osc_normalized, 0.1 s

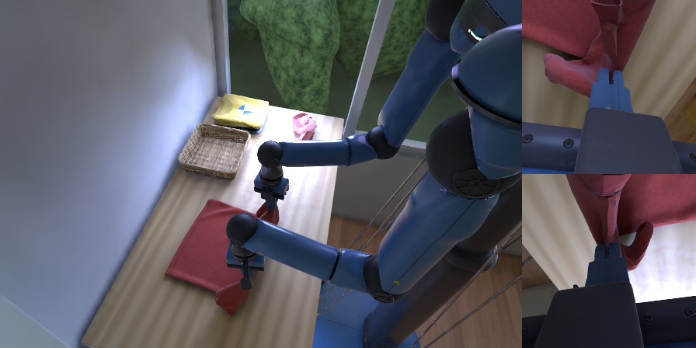R 394 -49 133, -7 1 -100, 99 -11 -7, 2. L 390 193 133, -7 -2 -100, -98 -16 7, 3. Base. Camera 256 602 1036, 18 -64 -75, -95 -30 3

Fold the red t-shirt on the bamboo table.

[-0.039, -0.004, 0.025, -0.001, -0.048, 0.072, 0.99, -0.046, 0.000, 0.024, 0.005, -0.047, -0.049, 1.00, 0.000, 0.000, 0.000]
